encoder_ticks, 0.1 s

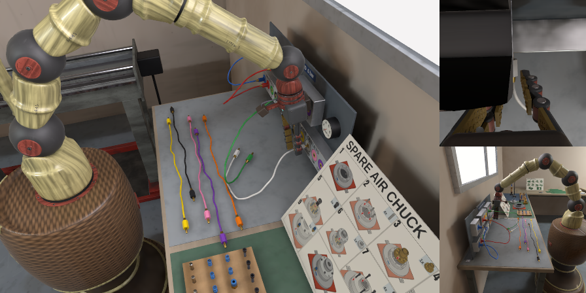R joints 19 24 25 76 1 46 -9, 693 -218 858, 14 -3 -99, -18 -98 0, 23. Torso joints 89. Base. Camera 256 -801 1506, 24 71 -66, 91 -40 -9
2260,2326,2328,2913,2065,2574,1946,23,89,0,0,2048

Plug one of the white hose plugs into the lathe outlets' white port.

2262,2285,2355,2955,2080,2485,1939,23,89,0,0,2048
